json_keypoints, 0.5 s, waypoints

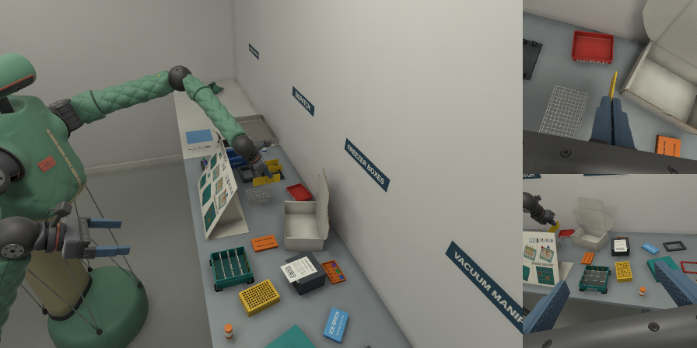R 667 -470 456, 77 47 -43, 57 -81 13, 110. L 1013 154 211, 52 20 -83, 35 -94 0, 1. Base. Camera 1062 -986 1042, -6 81 -59, 100 7 0
{"right": {"points": [574.7, -526.6, 507.4, 629.5, -417.3, 446.8, 704.1, -522.4, 464.2]}, "left": {"points": [950.2, 130.1, 310.7, 1016.3, 144.0, 210.9, 1008.9, 163.5, 211.0]}, "base": [0.0, 0.0, 0.000]}

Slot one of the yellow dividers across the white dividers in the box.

{"right": {"points": [574.4, -526.9, 507.3, 629.3, -417.6, 446.7, 703.8, -522.7, 464.3]}, "left": {"points": [940.5, -64.8, 330.5, 1006.5, -50.9, 230.7, 999.5, -31.9, 230.8]}}
